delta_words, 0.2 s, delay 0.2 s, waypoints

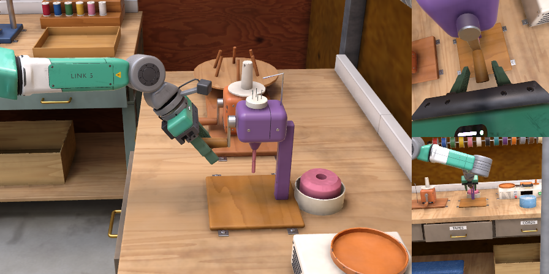R 11 583 1020, 60 80 3, 4 0 -100, 50. Base. Camera 718, 0 47 88, 100 0 0

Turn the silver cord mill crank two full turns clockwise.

R left 56 up 51 near 3 tipaway 0 B500500500
